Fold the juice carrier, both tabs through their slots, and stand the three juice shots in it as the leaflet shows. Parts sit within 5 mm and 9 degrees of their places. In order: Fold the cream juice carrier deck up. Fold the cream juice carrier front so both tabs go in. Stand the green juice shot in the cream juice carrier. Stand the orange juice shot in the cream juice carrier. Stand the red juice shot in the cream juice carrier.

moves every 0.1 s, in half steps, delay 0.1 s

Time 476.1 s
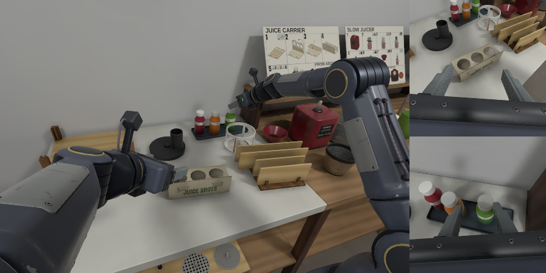C534 R539610473455563563581500558050e580543365 L483590349535555576591500458080e482522237

R503498505
hold
hold
R496514505
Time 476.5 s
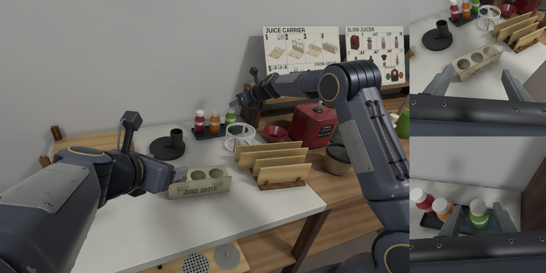C534 R540610476457563565583500555050e579544366 L483590349535555576591500458080e482522237

R491528512
R487538517
R488536519
R490528515
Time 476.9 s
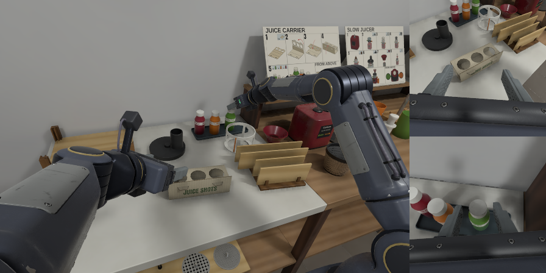C534 R538616479457563565583500556050e577549369 L483590349535555576591500458080e482522237

R492518510
R497508502
hold
hold
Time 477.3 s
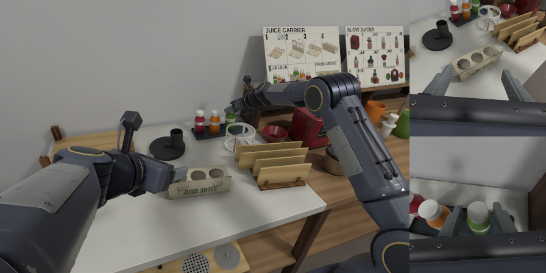C534 R536621481457563565583500555050e576553372 L483590349535555576591500458080e482522237

R502498499500500500460
R502498499500500500460
R501500497500500500460
R501498497500500500460
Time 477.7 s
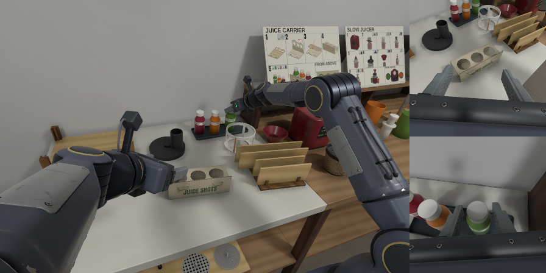C534 R536621481457563565583500555040e576553372 L483590349535555576591500458080e482522237

R499498498500500500467
hold
R501494497
R501468497500496500500
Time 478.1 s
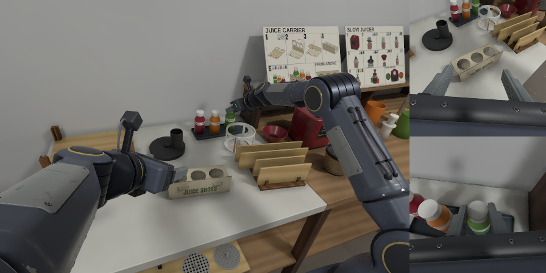C534 R536621481457563565583500555033e576553372 L483590349535555576591500458080e482522237

R501438497500490500500
R498408497501484502500
R499394494501480502500
R493386483500478500500
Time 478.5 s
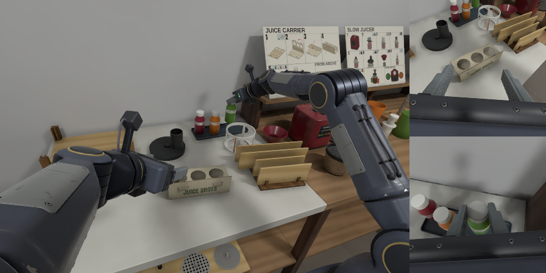C534 R535607481451563561578501562033e577550371 L483590349535555576591500458080e482522237

R483396466500476500500
R466426439500474500500
R456452412501474502500
R447478397501476502500
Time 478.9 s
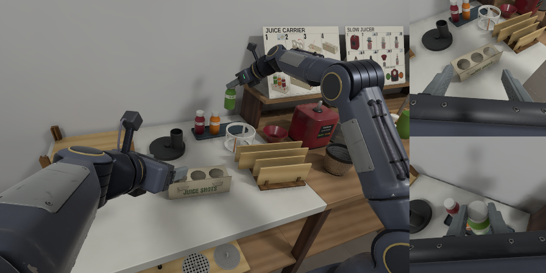C534 R530588472441563551565500576033e580544367 L483590349535555576591500458080e482522237

R445492393500476500500
R445500393499476498500
R447500394500478500500e505464453
R447498394500478500500
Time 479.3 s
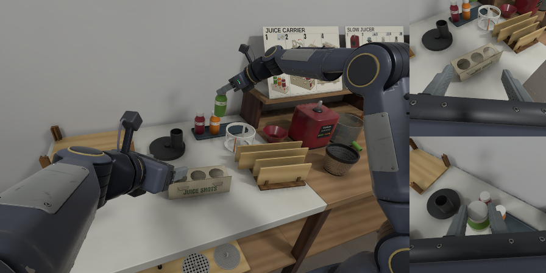C534 R518587449433563540552500586033e583533355 L483590349535555576591500458080e482522237

R448498396500478500500
R447498394500478500500
R447498394500478500500
R449498393500478500500
